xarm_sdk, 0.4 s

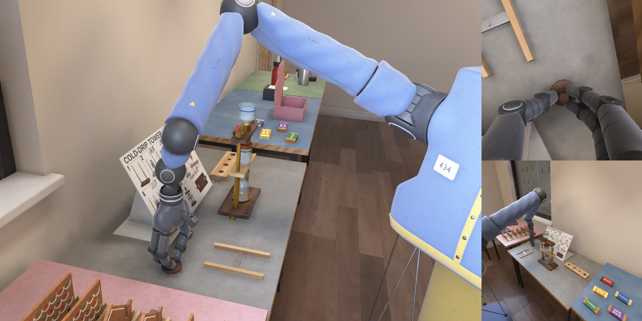R 737 -385 39, -1 0 -100, 90 43 -1, 13, tips 0 -19 176, 15 17 178, -15 17 178. Base. Camera 1035 493 744, -45 -80 -40, -88 47 6
arm.set_servo_cartesian([737.0, -384.6, 39.3, -179.6, -0.4, 115.6])
arm.set_gripper_position(74)
arm.move_thumb(0.0, -18.6, 176.4)
arm.move_index(15.2, 17.1, 178.0)
arm.move_middle(-15.2, 17.4, 178.1)
base.move(0.0, 0.0, 0.0)

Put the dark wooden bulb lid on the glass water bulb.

arm.set_servo_cartesian([736.9, -384.2, 39.2, -179.6, -0.5, 115.6])
arm.set_gripper_position(0)
arm.move_thumb(0.0, -15.6, 176.4)
arm.move_index(15.2, 13.9, 177.2)
arm.move_middle(-15.2, 14.2, 177.3)
